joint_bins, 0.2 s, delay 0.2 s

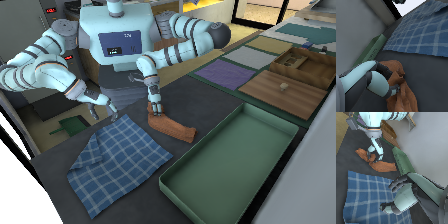R joints 81 51 -42 96 119 -89 5, 561 -80 893, 0 0 -100, 21 98 0, 40, tips 13 13 104, 18 66 105, 3 66 106. L joints 104 54 -95 135 80 -108 154, 456 100 793, 1 0 -100, -99 -16 -1, 12, tips 13 -28 102, 18 -53 104, 4 -54 104. Torso joints 126. Base. Camera 1064 33 1310, -75 15 -65, 21 98 -1

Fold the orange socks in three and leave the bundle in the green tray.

128 128 128 128 128 128 128 128 128 128 128 128 128 128 128 128 128 132 132 131 128 133 130 123 16 128 128 128 128 129 128 128 129 128 128 128 128 128
